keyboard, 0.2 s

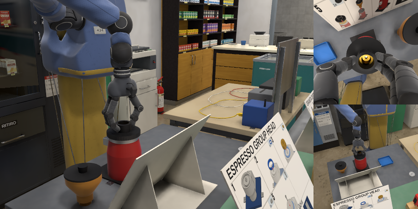R -123 381 1069, 0 100 0, -84 0 -54, 46, tips 0 -35 176, 15 34 177, -15 34 178. Base. Camera 588, 0 28 96, 100 0 0

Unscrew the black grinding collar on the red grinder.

> q18 x15
